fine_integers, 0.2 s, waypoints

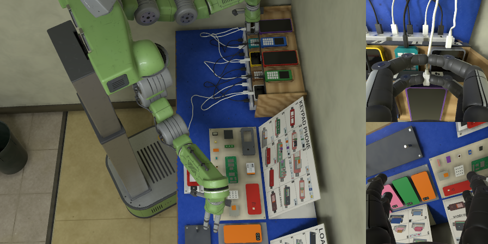R 97 -600 1007, 0 0 -100, 70 71 0, 126, tips 18 -74 147, 18 74 147, -18 74 147, -18 -74 147. L 681 80 961, 3 -2 -100, 46 89 -1, 0, tips 18 7 130, 18 -6 130, -18 -12 130, -18 11 130. Base. Camera -124 -968 2527, 17 44 -88, 88 -47 -6
9722,-59984,100729,11923,29038,-33,12610,1842,-7386,14666,1842,7369,14672,-1842,7369,14672,-1842,-7368,14672,68060,8035,96149,7312,30171,-222,0,1822,734,13043,1842,-566,13041,-1842,-1173,12977,-1842,1136,12992,0,0,0

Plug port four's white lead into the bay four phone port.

9877,-60081,100652,11926,29046,-37,12610,1842,-7381,14669,1842,7362,14674,-1842,7362,14674,-1842,-7362,14674,67991,8314,96046,7339,30134,-179,0,1825,-534,12138,1842,1303,11711,-1842,591,11867,-1842,-661,11863,13,-7,-10
